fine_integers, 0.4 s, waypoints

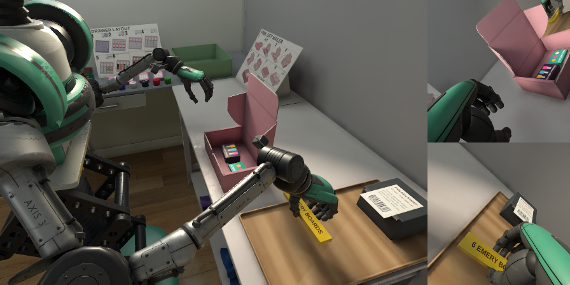R 573 -302 866, 2 0 -100, 100 8 2, 26, tips 16 25 124, 21 66 125, 4 66 125, -13 65 122, -28 64 109. L 452 249 921, 24 -16 -96, -79 54 -28, 34, tips 15 -22 124, 21 -71 125, 4 -72 125, -12 -72 122, -28 -74 110. Base. Camera 274 -613 1346, 20 78 -59, 96 -27 -3
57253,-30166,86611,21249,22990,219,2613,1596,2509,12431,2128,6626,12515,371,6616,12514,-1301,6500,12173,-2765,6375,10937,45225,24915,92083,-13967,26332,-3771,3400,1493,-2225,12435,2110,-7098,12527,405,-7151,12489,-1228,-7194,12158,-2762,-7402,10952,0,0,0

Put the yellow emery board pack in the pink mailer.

50549,-22370,88314,21413,22886,135,1129,1567,3646,12161,2108,5996,12346,380,6359,12429,-1282,6295,12114,-2767,6369,10939,45222,24925,92082,-13968,26330,-3772,3383,1513,-2246,12396,2108,-7116,12530,403,-7143,12484,-1275,-7273,12161,-2764,-7462,10947,-42,60,2
